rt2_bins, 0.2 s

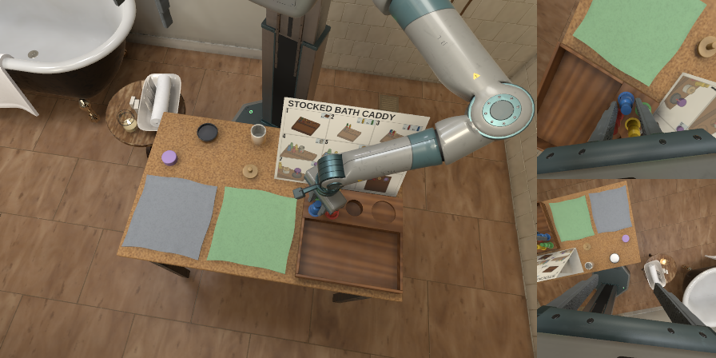R 391 -175 1302, 0 0 -100, 0 -100 0, 128. L 468 381 889, 0 0 -100, -49 -87 0, 42. Base. Camera 824 390 1858, -34 -17 -92, -49 87 2

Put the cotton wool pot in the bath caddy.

0 128 128 128 128 128 128 0 123 110 157 128 130 132 172 128 128 128
